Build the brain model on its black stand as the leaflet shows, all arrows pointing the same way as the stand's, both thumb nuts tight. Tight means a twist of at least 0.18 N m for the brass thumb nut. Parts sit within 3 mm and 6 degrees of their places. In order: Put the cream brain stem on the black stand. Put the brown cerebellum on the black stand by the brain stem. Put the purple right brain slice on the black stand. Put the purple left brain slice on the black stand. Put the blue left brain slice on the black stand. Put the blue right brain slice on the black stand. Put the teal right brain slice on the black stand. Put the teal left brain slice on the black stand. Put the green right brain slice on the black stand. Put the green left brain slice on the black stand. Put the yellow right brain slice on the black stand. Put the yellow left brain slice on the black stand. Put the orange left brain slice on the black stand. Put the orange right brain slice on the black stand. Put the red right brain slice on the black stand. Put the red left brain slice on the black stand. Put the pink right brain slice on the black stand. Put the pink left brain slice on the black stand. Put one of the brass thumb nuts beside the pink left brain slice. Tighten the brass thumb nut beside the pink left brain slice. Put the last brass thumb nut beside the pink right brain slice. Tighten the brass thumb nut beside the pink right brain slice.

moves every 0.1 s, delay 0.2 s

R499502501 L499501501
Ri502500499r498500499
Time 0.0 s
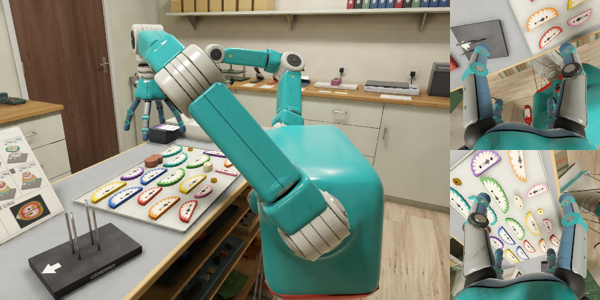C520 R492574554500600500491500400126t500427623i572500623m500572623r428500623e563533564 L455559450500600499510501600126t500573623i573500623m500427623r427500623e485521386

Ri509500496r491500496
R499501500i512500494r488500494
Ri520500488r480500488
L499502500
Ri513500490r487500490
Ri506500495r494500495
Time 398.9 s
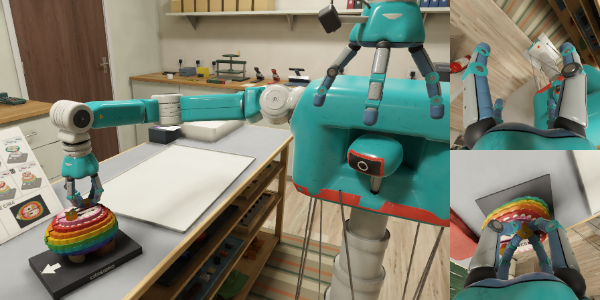C520 R416599425500600501592500462019t500484622i516500621m500516622r484500621e458556484 L549524357500600500411500546126t500573623i573500623m500427623r427500623e612501357

R498498500500560501500t500520487i472500481m500471480r527500482
R498499500500561501500t500509496i487500494m500486494r512500494e501505499
R499499501500559500500t500499500i500500501m500501500r499500500
R499499501500540500500t500498500i501500500m500502500r498500500
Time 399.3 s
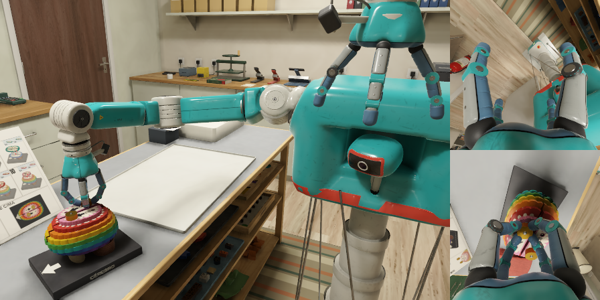C520 R416599425500600500529500404019t500484622i516500621m500516622r484500621e458557483 L549524357500600500411500546126t500573623i573500623m500427623r427500623e612501357

R498499501500517500500t500498499i502500499m500503499r498500499
R499500501t500498500i503500499m500503500r498500500
Rt500498500m500502500r498500500
hold
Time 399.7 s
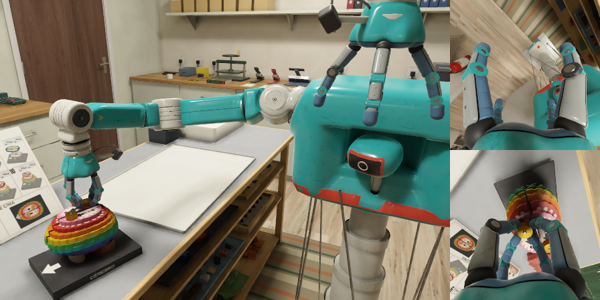C520 R416598425500600500471500404025t500480622i519500622m500518622r481500622e458559483 L549524357500600500411500546126t500573623i573500623m500427623r427500623e612501357

Rt500498501i502500501m500503501r498500501
R499500501500494500500t500498501i503500501m500504501r497500501
R499500501500474500500t500497500r497500501
R499500501500455500500t500498500r497500501
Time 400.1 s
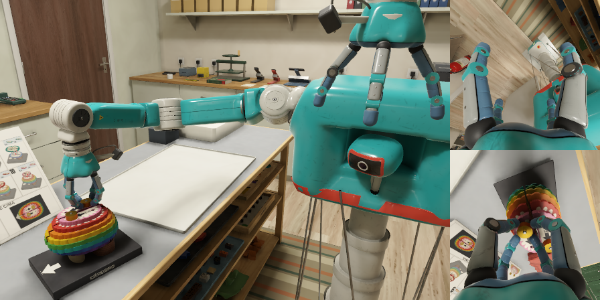C520 R416598425500600500471500404030t500478623i521500622m500521622r479500622e458559483 L549524357500600500411500546126t500573623i573500623m500427623r427500623e612501357

R499499501500448499500
R499499500500447499500t500506500i495500500m500495500r504500500
R498499500500447500500i495500500
R499500501499447500500t500511495i484500493m500484493r516500493
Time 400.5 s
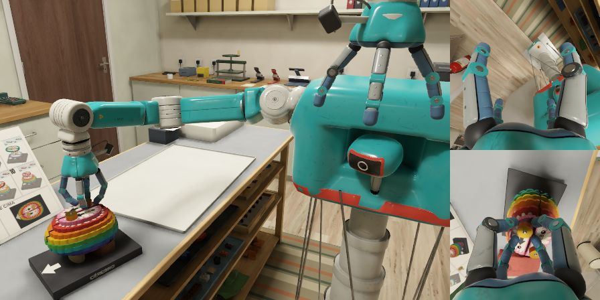C520 R416598425500600501535500406034t500476623i523500623m500524623r476500623e458557483 L549524357500600500411500546126t500573623i573500623m500427623r427500623e612501357

R499501501499447499500t500503500i497500500m500496500r503500500e500500501
R499501501500460499500t500499501i502500501m500502501
R498501501500497500500t500511495i484500492m500484492r515500493
R499501501500531501500t500524485i467500476m500467476r532500477
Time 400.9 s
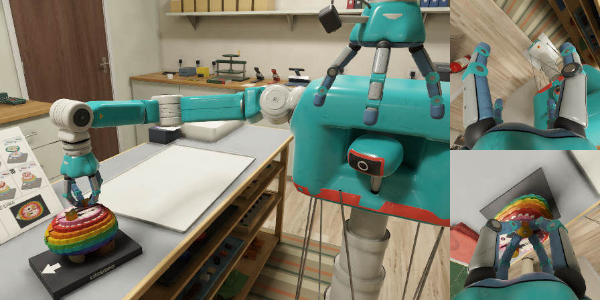C520 R416598425500600500590500457023t500482622i518500622m500518622r482500622e458556484 L549524357500600500411500546126t500573623i573500623m500427623r427500623e612501357

R499501501500546501500t500531476i459500462m500459462r539500463
R499500501500549500500t500529477i461500464r538500464
R499499501500549500500i461500465m500461464r537500466
R499499500500549500500m500461465
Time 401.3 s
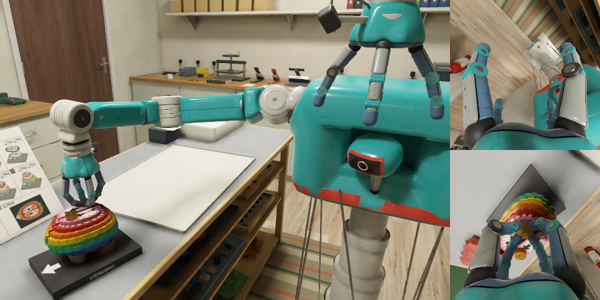C520 R416599425500600500564500423019t500484621i516500621m500516621r485500621e458557484 L549524357500600500411500546126t500573623i573500623m500427623r427500623e612501357

R499499500500550500500t500528479
R499499500499547500500
R499499500499538501500e500503500
R499499500500529501500
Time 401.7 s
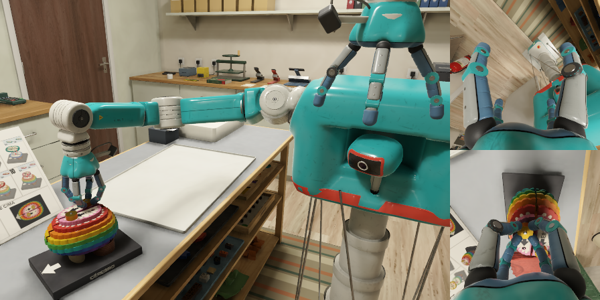C520 R416599425500600501498501400019t500484621i516500621m500516621r485500621e458558483 L549524357500600500411500546126t500573623i573500623m500427623r427500623e612501357

R499499500500520500500e500505497
R499499500500512500500
hold
hold
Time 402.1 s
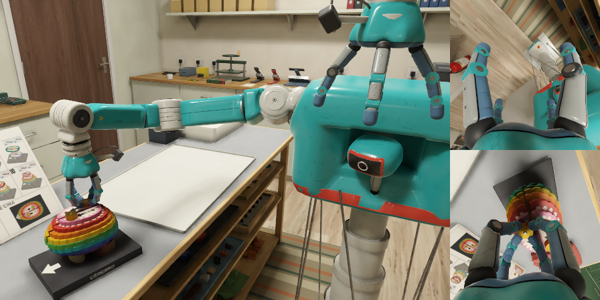C520 R416599425500600500463500407019t500484621i516500621m500516621r484500621e458560483 L549524357500600500411500546126t500573623i573500623m500427623r427500623e612501357

Rt500526481i464500470m500463469r535500471
Rt500513493i481500490m500480489r519500490
Rt500499500i500500501m500500501r500500501
Rt500498500i501500500m500501500r499500500
Rt500498500i503500500m500503500r498500500
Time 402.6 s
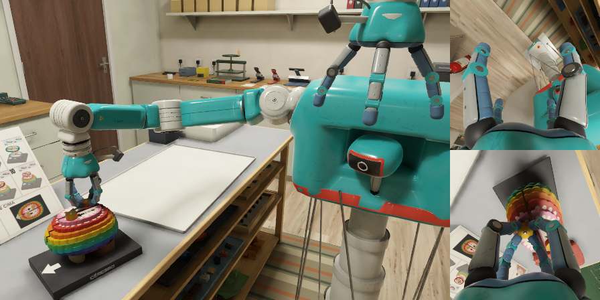C520 R416599425500600500462500408020t500483621i517500621m500516622r484500621e458560482 L549524357500600500411500546126t500573623i573500623m500427623r427500623e612501357

R499500501t500498499i502500499m500503499r498500499
hold
Rr499500499
Ri501500500
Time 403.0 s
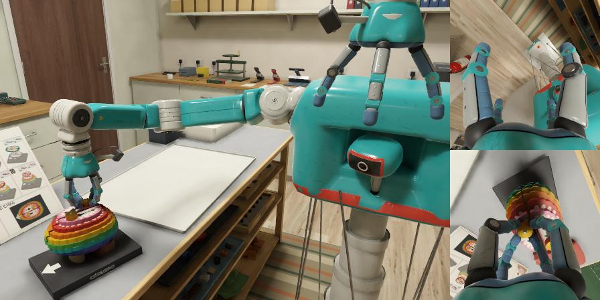C520 R416598425500600500460500408026t500480622i520500622m500519622r481500622e458560482 L549524357500600500411500546126t500573623i573500623m500427623r427500623e612501357

Rt500495501i505500501m500506501r495500501
Rt500494501i506500501m500506501r493500501
Rt500494502m500506502r493500502
Ri504500501m500504501
hold
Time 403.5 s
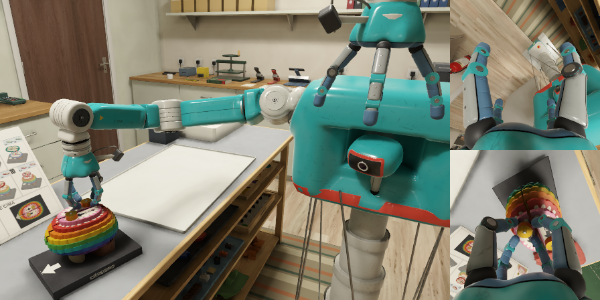C520 R416598425500600500460500408036t500475622i524500622m500524622r476500622e458560482 L549524357500600500411500546126t500573623i573500623m500427623r427500623e612501357

hold
R499491501r499500500
R499481502t500496500i505500500m500504500r495500500e499494498
R501472507t500488500i513500500m500512500r487500500e499492501
R503470515t500480500i521500500m500520500r480500500e500492508
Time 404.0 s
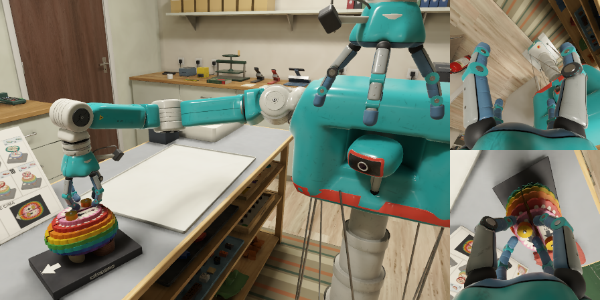C520 R416597425500600500460500408041t500473623i527500623m500527623r473500623e458560482 L549524357500600500411500546126t500573623i573500623m500427623r427500623e612501357

R505475529t500480500i521500500m500521500r479500500e502495521
R507484540e505498533
R508488546e508494541
R508489547e511485545
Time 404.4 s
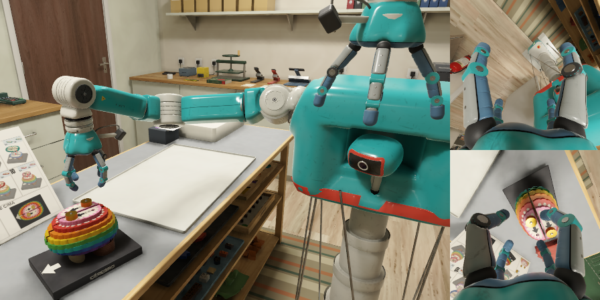C520 R417585432499600500460500408075t500455624i543500623m500543623r457500623e458557487 L549524357500600500411500546126t500573623i573500623m500427623r427500623e612501357

R508491544t500499500e512484541
R507492538e512486534
R505494529500500499500e510489525
R503496519e508491518
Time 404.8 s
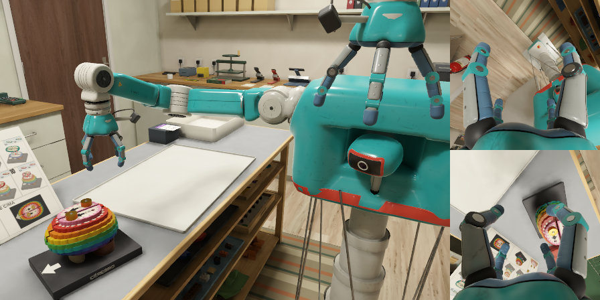C520 R422580451499600500460500409089t500449623i551500623m500551623r449500623e464553505 L549524357500600500411500546126t500573623i573500623m500427623r427500623e612501357

R501499510e504494509
hold
hold
hold
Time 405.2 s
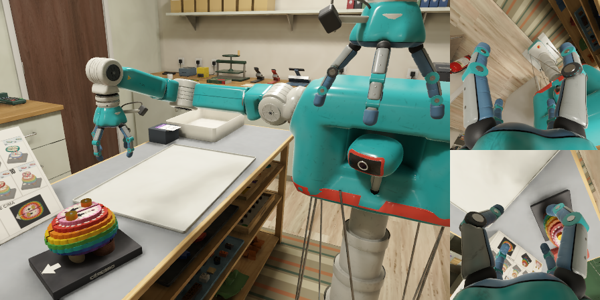C520 R424579460500600500459500409089t500449623i551500623m500551623r449500623e467550513 L549524357500600500411500546126t500573623i573500623m500427623r427500623e612501357

hold
hold
hold
hold
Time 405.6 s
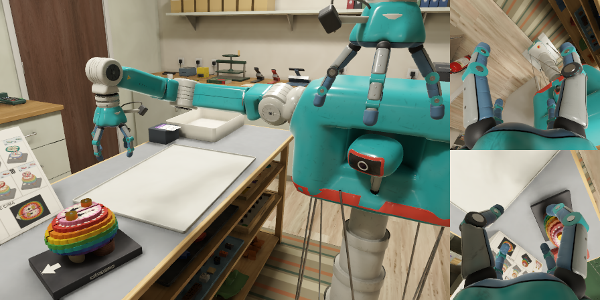C520 R424579460500600500459500409089t500449623i551500623m500551623r449500623e467550513 L549524357500600500411500546126t500573623i573500623m500427623r427500623e612501357

hold
hold
hold
hold
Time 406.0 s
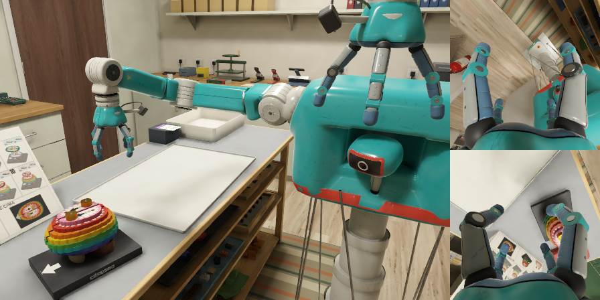C520 R424579460500600500459500409089t500449623i551500623m500551623r449500623e467550513 L549524357500600500411500546126t500573623i573500623m500427623r427500623e612501357

hold
hold
hold
hold
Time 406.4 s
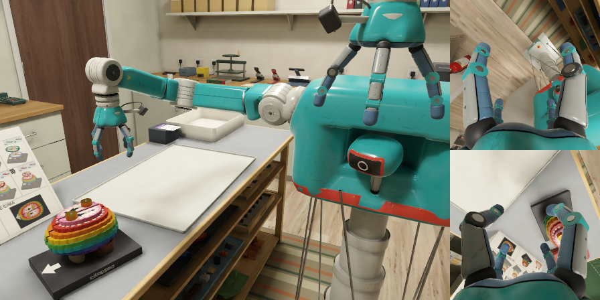C520 R424579460500600500459500409089t500449623i551500623m500551623r449500623e467550513 L549524357500600500411500546126t500573623i573500623m500427623r427500623e612501357

done
